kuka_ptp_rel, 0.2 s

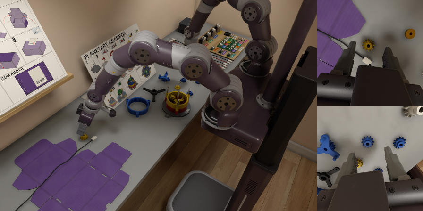R joints 8 27 36 97 0 20 41, 410 -237 84, -1 0 -100, -75 -66 1, 56. L joints 24 50 20 78 0 11 1, 548 403 72, 31 14 -94, 41 -91 0, 56. Torso joints 799. Base. Camera -106 932 948, 37 -64 -67, -83 -55 7

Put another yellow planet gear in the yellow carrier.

R: PTP_REL {A1 0.04, A2 0.06, A3 -0.02, A4 -0.06, A5 0.06, A6 0.04, A7 -0.10}
L: PTP_REL {A1 -0.05, A2 0.01, A3 -0.01, A4 -0.02, A5 -0.16, A6 0.03, A7 0.19}
